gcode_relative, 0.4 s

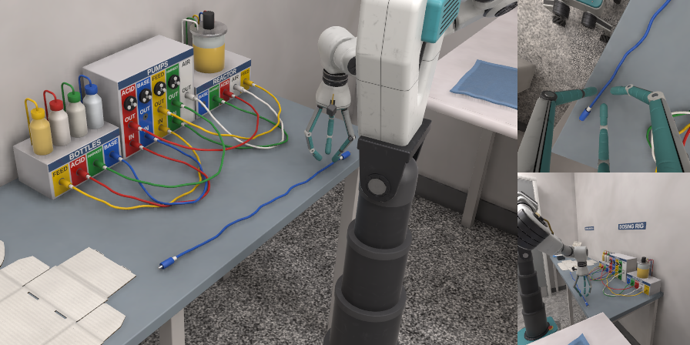R 257 -385 821, 0 0 -100, 98 -19 0, 29, tips 0 -20 200, 18 10 200, -18 11 199. Base. Camera -275 1092 1795, 37 -75 -55, -89 -46 3

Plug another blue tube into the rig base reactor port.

G91 G1 X-6.1 Y-27.6 Z-21.7 A0.2 B0.3 C-0.1 S28.6
